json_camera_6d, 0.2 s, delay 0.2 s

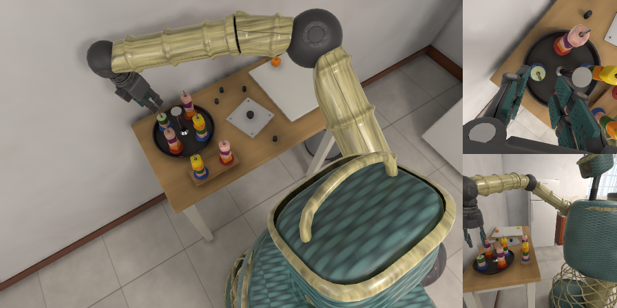R -260 -168 905, 18 26 95, 83 48 -29, 39. Base. Camera 905, -6 -44 -90
{"arm": {"position": [-0.260, -0.168, 0.905], "rotation": [0.533, -0.836, 0.132, 0.827, 0.482, -0.290], "gripper": 0.039}, "base": [0.000, 0.000, 0.000]}

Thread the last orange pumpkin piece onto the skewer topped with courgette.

{"arm": {"position": [-0.181, -0.225, 0.914], "rotation": [0.553, -0.823, 0.126, 0.812, 0.499, -0.303], "gripper": 0.039}, "base": [0.000, 0.000, 0.000]}
